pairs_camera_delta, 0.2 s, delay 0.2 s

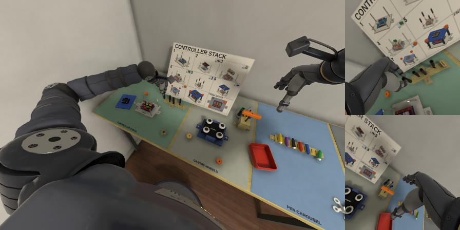R 356 -62 381, 0 60 80, 45 -71 53, 96, tips 15 -12 123, 21 106 124, 4 106 125, -13 107 122, -28 104 102. L -50 -132 669, 0 60 80, -39 74 -55, 0, tips 15 -36 125, 16 -58 126, 7 -44 68, -10 -40 60, -21 -39 54. Head 27 53. Camera 1361, 0 -60 -80

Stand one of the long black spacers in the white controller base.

R: position x=+0 y=+0 z=+0 | L: position x=-30 y=+2 z=-55 rotation rx=+0.1 ry=+9.4 rz=+12.9 grip=-1 thumb thumb_x=+1 thumb_y=-9 thumb_z=-3 index index_x=+1 index_y=+9 index_z=-3 middle middle_x=+0 middle_y=+0 middle_z=-4 ring ring_x=+0 ring_y=-2 ring_z=-2 little little_x=+0 little_y=-1 little_z=-2
